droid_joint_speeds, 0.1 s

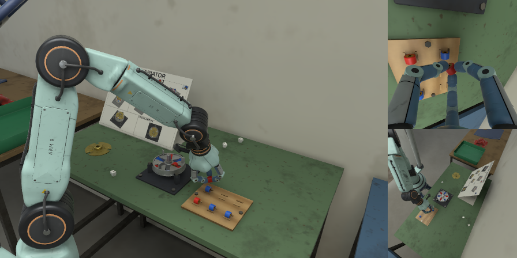R joints 40 -1 121 38 36 -37, 376 -233 914, 40 -2 -91, 79 -49 36, 14, tips 0 -16 146, 11 6 146, -14 8 146. Torso joints 126. Base. Camera -375 -585 1523, 78 43 -47, 49 -87 2

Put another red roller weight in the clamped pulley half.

[-0.18, -0.10, -0.05, -0.42, 0.13, -0.17, 1.00, 0.000, 0.000, 0.000, 0.000, 0.000, 0.000, 0.000, 0.000, 0.000, 0.000, 0.000, 0.000, 0.00]
